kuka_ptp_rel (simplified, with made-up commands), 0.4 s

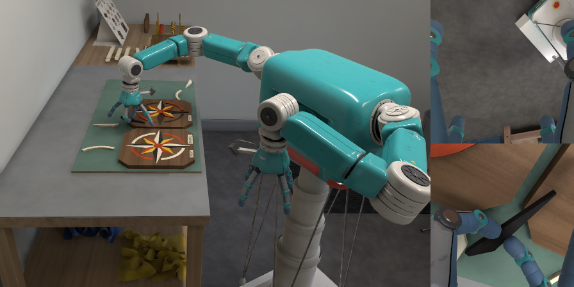R joints 45 88 -52 87 91 -77 -33, 434 -559 51, 4 -3 -100, 72 70 1, 9, tips 0 -11 111, 85 0 117, 0 11 111, -85 0 116. L joints 77 57 -50 113 -82 106 -16, 405 206 199, 0 0 -100, 0 -100 0, 126, tips 0 73 123, 73 0 123, 0 -73 123, -73 0 123. Torso joints 446. Base. Camera 972 802 793, -49 -71 -50, -84 54 5

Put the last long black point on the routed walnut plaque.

R: PTP_REL {A1 -4.11, A2 5.63, A3 0.46, A4 6.84, A5 1.46, A6 2.94, A7 18.38}
R: GRIP(0.0)
